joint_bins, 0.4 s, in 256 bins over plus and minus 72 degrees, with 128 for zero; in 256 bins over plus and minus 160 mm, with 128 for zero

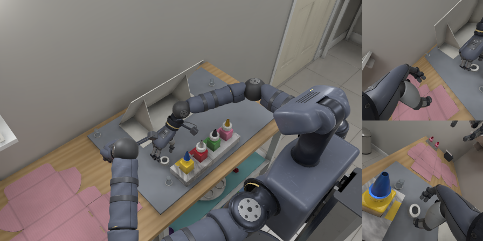R joints 83 7 -94 73 101 -50 -27, 526 137 930, 0 0 -100, 4 100 0, 53, tips 15 13 125, 24 81 125, 7 81 126, -10 40 66, -22 39 59. L joints 103 80 -83 117 81 -74 33, 493 348 1113, 1 0 -100, -100 10 -1, 48, tips 15 -15 125, 24 -78 126, 6 -78 125, -10 -41 66, -21 -39 59. Torso joints 698. Base. Camera -85 600 1985, 50 -45 -74, -67 -74 1

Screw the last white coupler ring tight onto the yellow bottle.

122 127 127 125 125 131 125 123 129 130 128 128 125 128 128 127 128 128 129 128 128 128 128 128 128 128 128 128 128 128 126 128 128 128 128 128 128 128 128 128 128 128 128 128 128 128 128 128 128 128
